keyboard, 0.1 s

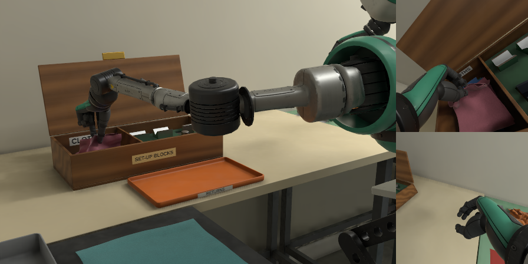R 457 192 1465, -43 86 -27, -53 0 85, 18, tips 15 31 124, 24 63 125, 6 63 125, -10 41 66, -21 39 60. L -277 337 1168, -10 98 16, 52 19 -83, 0, tips 15 -37 126, 25 -52 126, 6 -51 127, -10 -43 56, -22 -42 51. Base. Camera 434, 0 27 96, 100 1 0

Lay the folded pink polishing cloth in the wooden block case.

L> a1 f2 w1
